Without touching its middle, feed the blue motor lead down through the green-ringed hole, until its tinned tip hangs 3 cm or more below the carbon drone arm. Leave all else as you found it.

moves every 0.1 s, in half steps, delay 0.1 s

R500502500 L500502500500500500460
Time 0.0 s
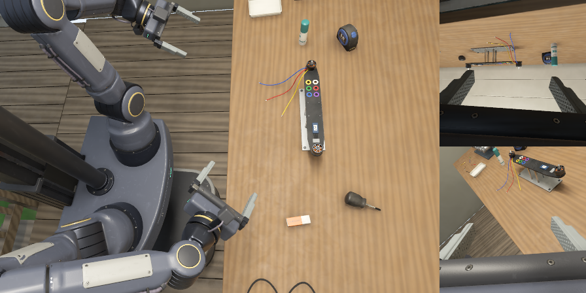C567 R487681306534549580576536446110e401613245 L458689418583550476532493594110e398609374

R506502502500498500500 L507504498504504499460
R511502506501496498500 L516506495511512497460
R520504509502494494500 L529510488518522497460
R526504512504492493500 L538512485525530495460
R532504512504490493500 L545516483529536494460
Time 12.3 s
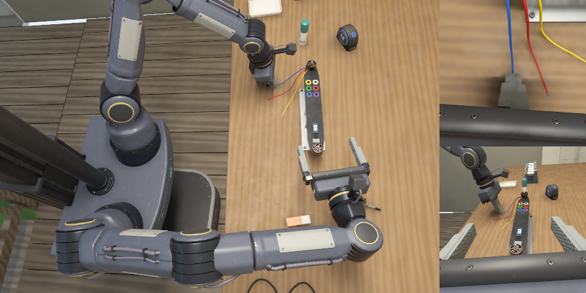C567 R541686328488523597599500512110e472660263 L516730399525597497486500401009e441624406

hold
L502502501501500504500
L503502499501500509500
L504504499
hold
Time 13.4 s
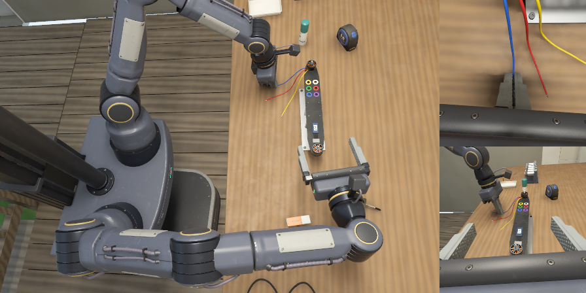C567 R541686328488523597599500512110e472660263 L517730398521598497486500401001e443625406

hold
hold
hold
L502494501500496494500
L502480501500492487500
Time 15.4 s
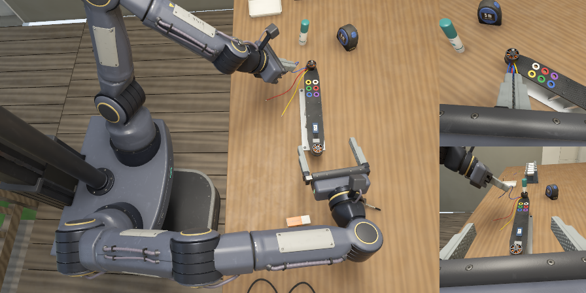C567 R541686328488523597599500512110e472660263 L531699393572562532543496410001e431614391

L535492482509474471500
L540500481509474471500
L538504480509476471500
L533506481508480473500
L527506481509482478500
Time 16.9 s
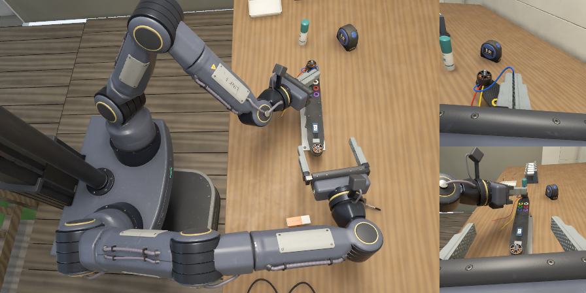C567 R541686327488523597599500512110e472660263 L545698385575524562566487426001e456624370

L496502499521502486500
L498500499519500487500
L497502501514500490500
L497502501509500492500
L497502501505500497500
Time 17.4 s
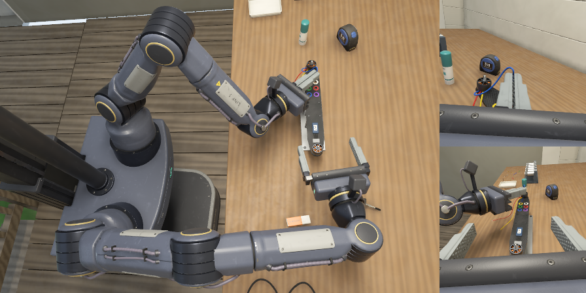C567 R541686328488523597599500512110e472660263 L544698385577507563564492423001e461629364

hold
hold
hold
L499504502
L499508502
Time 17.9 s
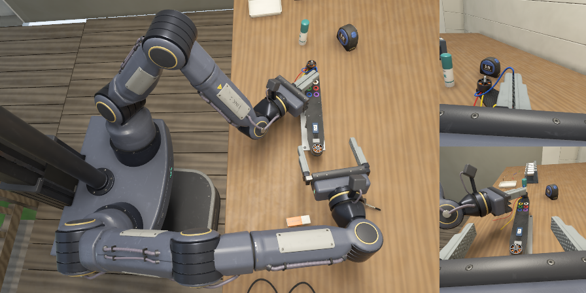C567 R541686328488523597599500512110e472660263 L544698385577505563564493423001e461629364

L500510500
L498510499
L496512499
L494514500
L492516500
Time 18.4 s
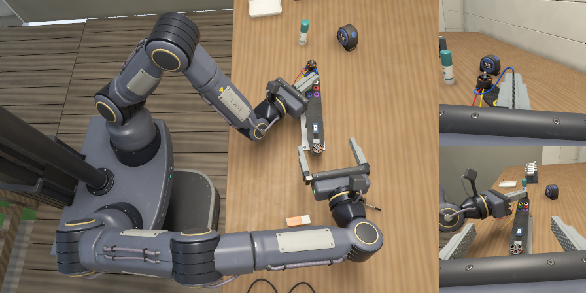C567 R541686328488523597599500512110e472660263 L544701384577505563564493423001e462630363

L492518498
L494518498498500506500
L496520499496502511500
L496520499494502513500
L494518498494500513500
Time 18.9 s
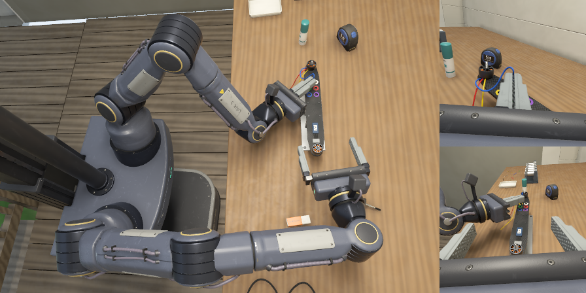C567 R541686328488523597599500512110e472660263 L542705384577511563563495423001e463631363

L494518498493500515500
L494518498493500515500
L496516499495500515500
L496510499496502513500
L496506499497502510500
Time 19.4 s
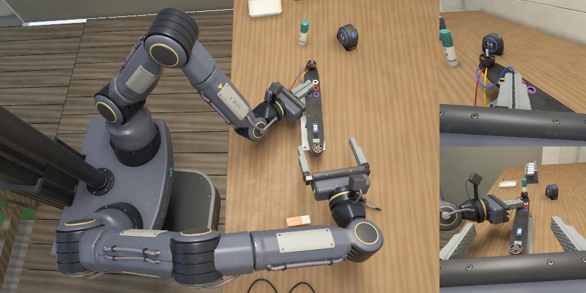C567 R541686327488523597599500512110e472660263 L542709383575524562563500423001e461629366

hold
hold
hold
L499500502498498499510
L499500502498498499508
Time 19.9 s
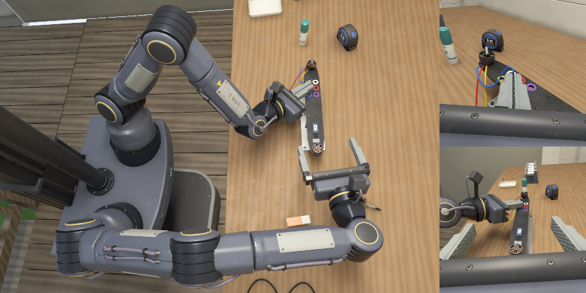C567 R541686328488523597599500512110e472660263 L541709383575526561563500423001e460628366

L499502502500500500500
hold
hold
hold
hold
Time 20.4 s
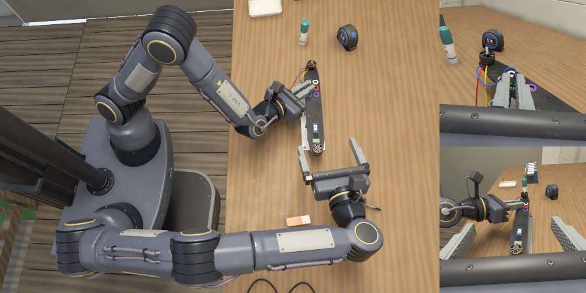C567 R541686328488523597599500512110e472660263 L541709383575526561563500423008e460628366

hold
hold
hold
hold
hold
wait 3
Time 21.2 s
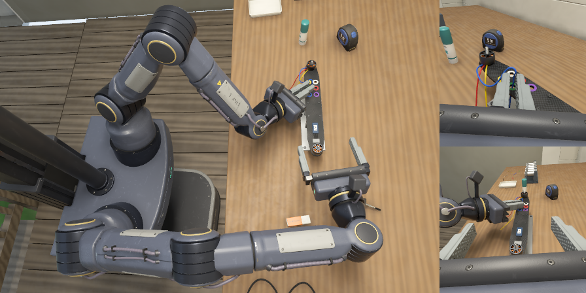C567 R541686328488523597599500512110e472660263 L541709383575526561563500423008e460628366

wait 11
L498500499
L493498496
L487494489
L479490481
L472488475497500503522
L463486470493500508500
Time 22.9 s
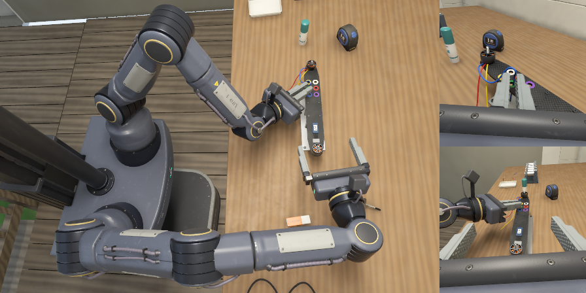C567 R541686328488523597599500512110e472660263 L538708380575526561563500423008e458626366

L460484468489500513500
L458488472487500515500
L465490478487500515500
L473494485490500512500
L482496490493500508500
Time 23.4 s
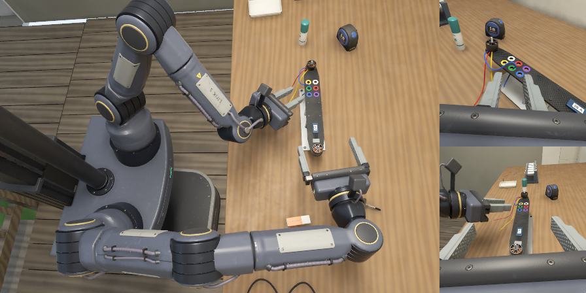C567 R541686328488523597599500512110e472660263 L529704373571540558563500422030e448620370

hold
hold
hold
hold
hold
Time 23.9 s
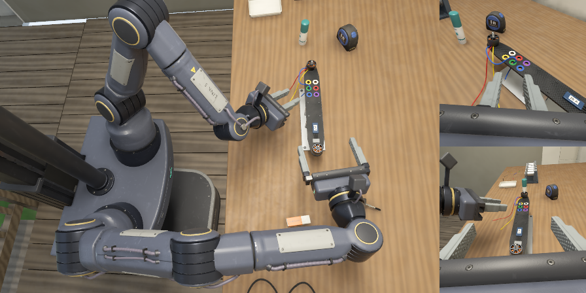C567 R541686328488523597599500512110e472660263 L527704372570543557563500422030e447619371

hold
hold
hold
hold
hold
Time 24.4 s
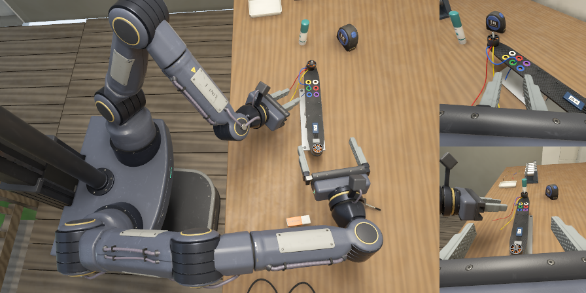C567 R541686328488523597599500512110e472660263 L527704372570543557563500422030e447619371

hold
hold
hold
hold
hold
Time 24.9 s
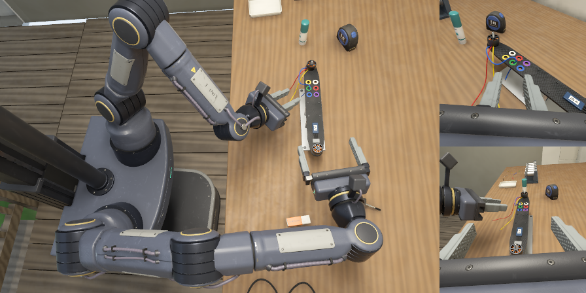C567 R541686328488523597599500512110e472660263 L527704372570543557563500422030e447619371

done
